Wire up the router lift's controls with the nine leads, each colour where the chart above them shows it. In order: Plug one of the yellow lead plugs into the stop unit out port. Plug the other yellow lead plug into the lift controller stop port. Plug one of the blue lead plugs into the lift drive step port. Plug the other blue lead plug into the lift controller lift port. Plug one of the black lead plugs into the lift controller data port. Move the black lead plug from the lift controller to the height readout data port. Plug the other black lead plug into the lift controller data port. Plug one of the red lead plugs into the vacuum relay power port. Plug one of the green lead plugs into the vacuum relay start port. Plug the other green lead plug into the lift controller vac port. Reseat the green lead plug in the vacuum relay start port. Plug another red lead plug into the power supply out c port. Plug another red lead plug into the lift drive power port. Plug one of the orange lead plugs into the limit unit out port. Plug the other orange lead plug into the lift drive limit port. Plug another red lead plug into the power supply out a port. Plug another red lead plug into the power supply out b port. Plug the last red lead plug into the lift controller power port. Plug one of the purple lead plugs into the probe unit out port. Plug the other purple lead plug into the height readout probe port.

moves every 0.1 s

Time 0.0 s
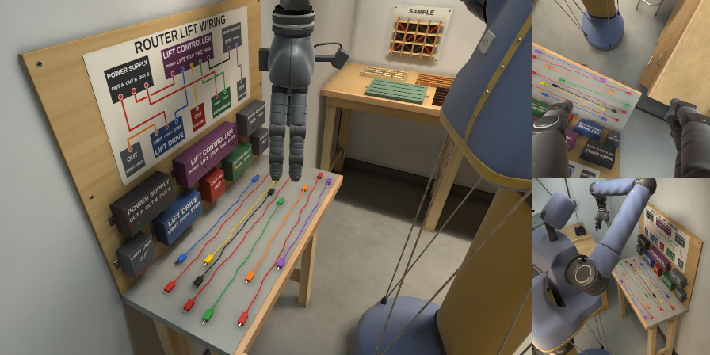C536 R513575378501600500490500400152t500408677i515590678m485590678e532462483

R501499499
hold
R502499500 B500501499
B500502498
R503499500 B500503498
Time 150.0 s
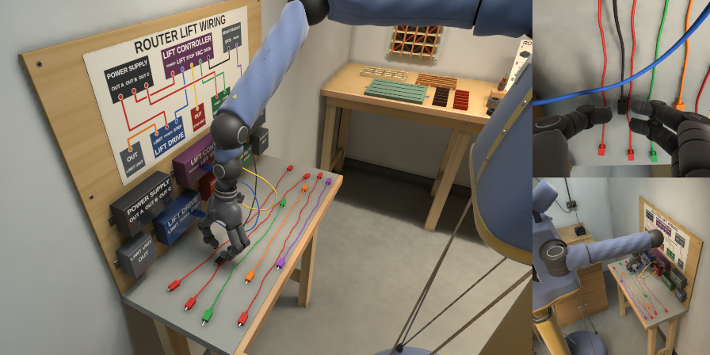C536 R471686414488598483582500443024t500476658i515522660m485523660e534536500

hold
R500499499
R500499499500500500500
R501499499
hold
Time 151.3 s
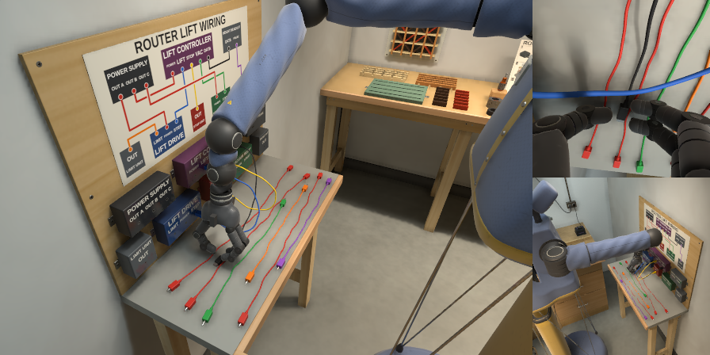C536 R469690414493598480594500466024t500476658i515522660m485523660e532537497

R499507499500493500500
R499508499
R498507501
R497504502
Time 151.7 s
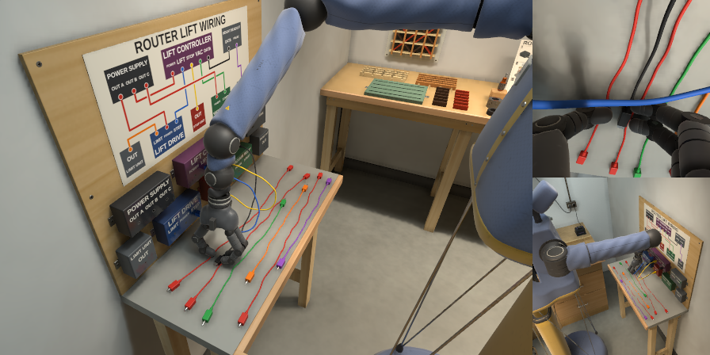C536 R468693414494598480596500470025t500476658i515523660m485523660e531539495

R497502502
R498503501
R499503501
hold
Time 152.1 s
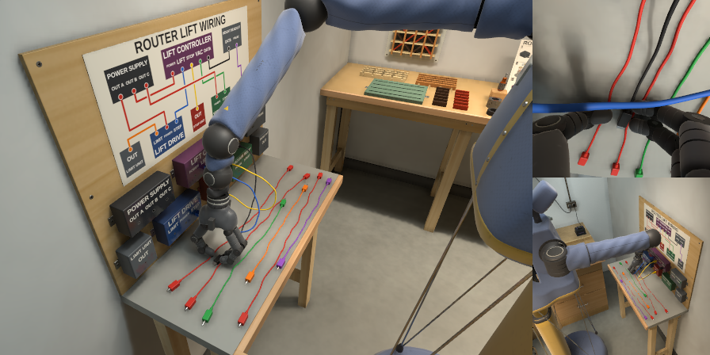C536 R467693414494598480595499470025t500476658i515524660m485523660e531540494

hold
Ri500497500
Ri500497501
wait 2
Rt500504501i500499501m500495500
Rt500505500i500500501
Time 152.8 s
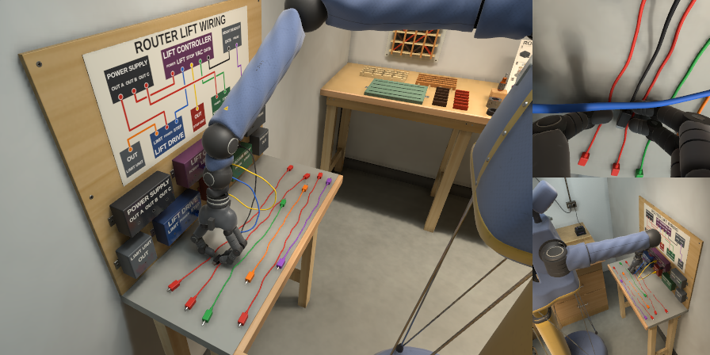C536 R467693414494598480595499470022t500477659i515524660m485521661e531540494

R500502500m500494499
Rt500503500m500494500
Rt500503500i500500501m500495500
Rm500495500
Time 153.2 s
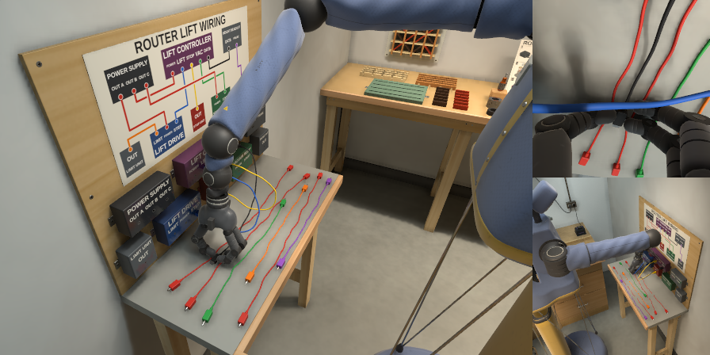C536 R467693414494598480595499470016t500481659i515525660m485514660e531540494

Rt500503500m500495500
Rt500503498i500496499m500496498
Rt500513492i500488495m500488493
Rt500522485i500480491m500481488
